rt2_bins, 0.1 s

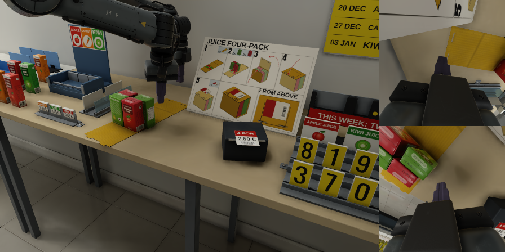R 209 -109 124, -7 15 -99, 99 14 -5, 0. L 301 155 99, 0 0 -100, -72 -69 0, 0. Base. Camera 181 -948 458, 13 88 -46, 99 -14 1

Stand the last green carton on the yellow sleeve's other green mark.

0 128 128 120 133 128 152 252 129 128 116 128 128 128 255 128 128 128
